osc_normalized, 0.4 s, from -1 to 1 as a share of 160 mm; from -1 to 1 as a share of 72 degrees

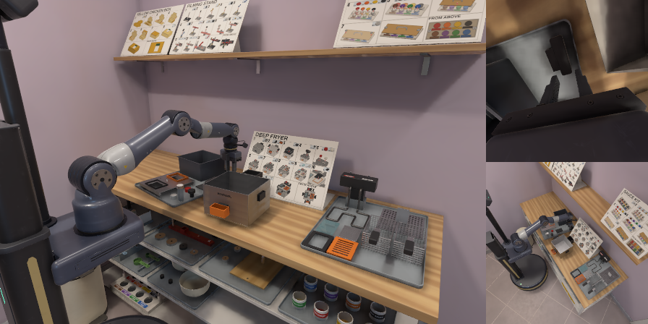R 732 -34 54, 0 0 -100, -14 -99 0, 34. Base. Camera -357 -882 563, 78 55 -31, 58 -82 0

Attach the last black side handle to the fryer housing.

[0.000, 0.004, -0.106, 0.000, 0.000, 0.000, 0.39, 0.000, 0.000, 0.000]
